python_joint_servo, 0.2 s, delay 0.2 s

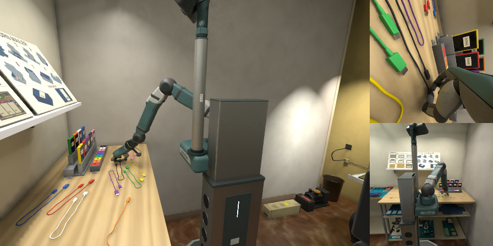R joints -59 52 103 -23 -47, 399 526 5, 54 4 -84, -7 100 0, 4, tips 18 33 106, 19 60 107, 6 45 64. Torso joints 649. Base. Camera -778 461 501, 93 -30 -20, -30 -95 3
arm.servo_j([-1.021, 0.902, 1.800, -0.397, -0.819])
arm.gripper.move(0.004)
arm.move_thumb(0.018, 0.033, 0.106)
arm.move_index(0.019, 0.060, 0.107)
arm.move_middle(0.006, 0.045, 0.064)
torso.move(0.649)
base.move(0.000, 0.000, 0.000)

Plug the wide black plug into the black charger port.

arm.servo_j([-0.977, 0.816, 1.757, -0.269, -0.822])
arm.gripper.move(0.000)
arm.move_thumb(0.018, 0.037, 0.104)
arm.move_index(0.018, 0.056, 0.105)
arm.move_middle(0.006, 0.046, 0.063)
